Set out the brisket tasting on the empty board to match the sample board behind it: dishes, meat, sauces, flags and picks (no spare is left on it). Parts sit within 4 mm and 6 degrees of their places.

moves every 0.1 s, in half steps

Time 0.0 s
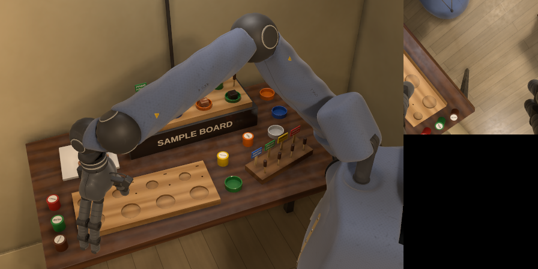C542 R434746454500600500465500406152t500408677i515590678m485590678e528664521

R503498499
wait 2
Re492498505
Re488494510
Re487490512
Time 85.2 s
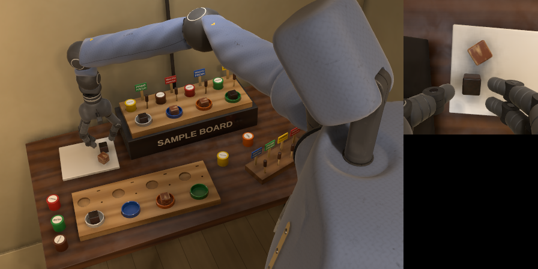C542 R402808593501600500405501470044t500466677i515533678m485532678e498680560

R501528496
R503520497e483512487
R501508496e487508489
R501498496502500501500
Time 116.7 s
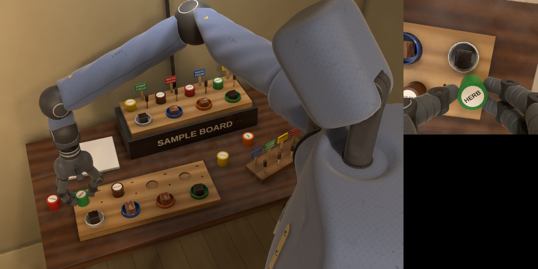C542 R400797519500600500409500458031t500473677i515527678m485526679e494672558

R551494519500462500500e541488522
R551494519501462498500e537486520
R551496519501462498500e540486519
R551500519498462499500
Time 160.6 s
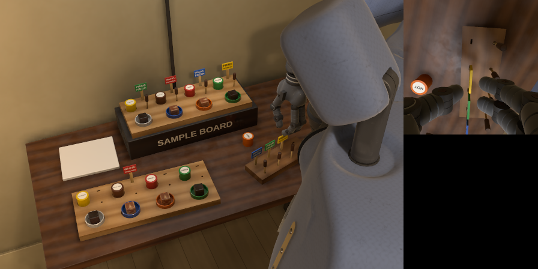C542 R563790584488599492559501420020t500478676i515521678m485520678e654647544

hold
hold
hold
hold
R497498497
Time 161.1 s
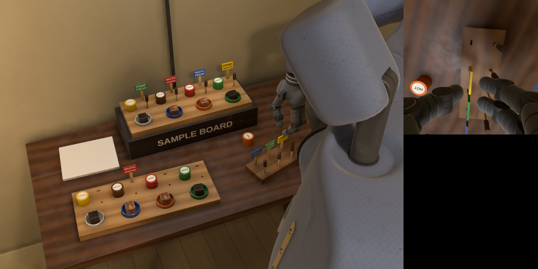C542 R563790584489599492560500420020t500478676i515521678m485520678e654647545

hold
hold
hold
R500510500
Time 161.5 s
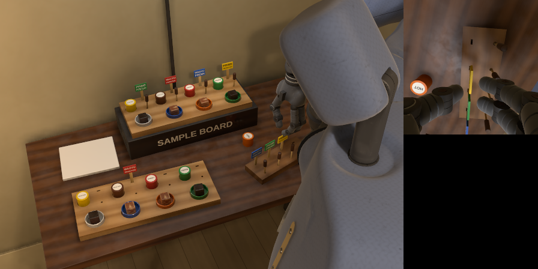C542 R562790584489599492560500420020t500478676i515521678m485520678e653647545

R500524500
R500532500
R499534497
R499530497e486516514
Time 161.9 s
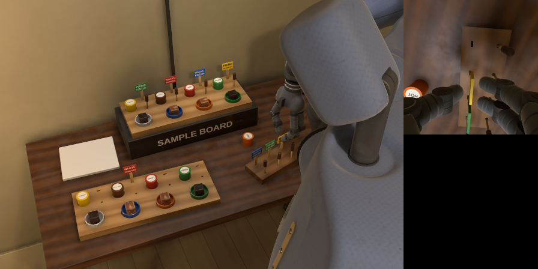C542 R563798584489599492560500420020t500478676i515521678m485520678e651649547

R499522497e489516511
R501510498
hold
hold
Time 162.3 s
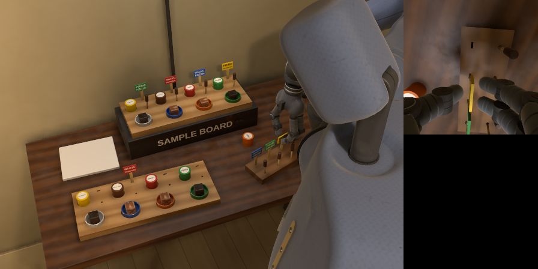C542 R563800584489599492560500420020t500478676i515521678m485520678e650650548

Rt500504500i500496500m500496500
R499498497i500495500m500495500
Rt500505500i500495500m500495500
Rt500505500i500495500m500495500
